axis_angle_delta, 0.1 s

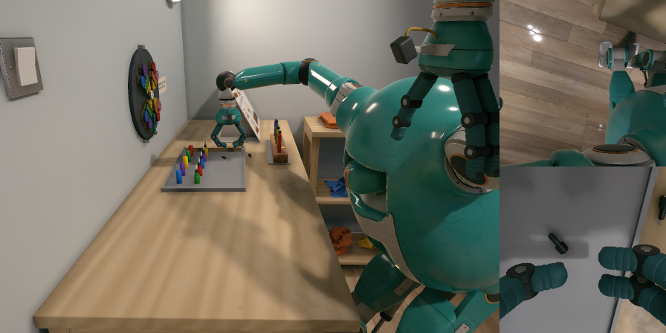R 343 -571 53, -3 1 -100, -100 8 3, 21, tips 0 -20 129, 12 19 130, -12 19 130. L 242 285 309, 0 0 -100, 0 -100 0, 126, tips 0 75 145, 12 -74 147, -12 -74 147. Base. Camera 580 645 441, -23 -91 -35, -97 25 0

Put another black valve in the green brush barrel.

right position: -0.1 -0.1 -0.1; rotation: -0.03 0.02 -1.00 14.0; gripper: 2.2; thumb: 0.0 0.0 0.0; index: 0.0 0.0 0.0; middle: 0.0 0.0 0.0
left position: 0.0 0.0 0.0
base: 0.0 0.0 0.0
